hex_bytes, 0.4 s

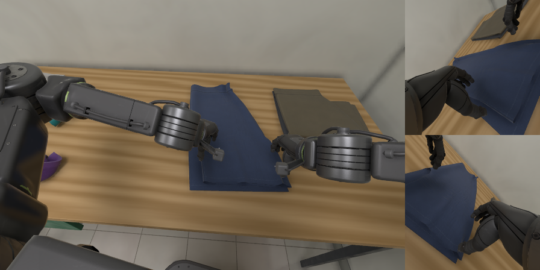R 198 415 259, 0 100 3, -4 -3 100, 60, tips 13 3 104, 17 75 105, 4 76 105, -11 76 102, -24 78 91. L 12 414 303, 1 100 2, -43 2 -90, 60, tips 13 -3 105, 18 -76 105, 4 -76 105, -11 -76 102, -23 -77 91. Base. Head 14 50. Camera 1316, 0 77 64, 100 0 0

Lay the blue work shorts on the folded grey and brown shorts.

7EF7F880180080080040D8008008008008008008008008008008008008008008008137FF7FD8008008004168008008008008008008008008008008008008008008008063F79FE800800
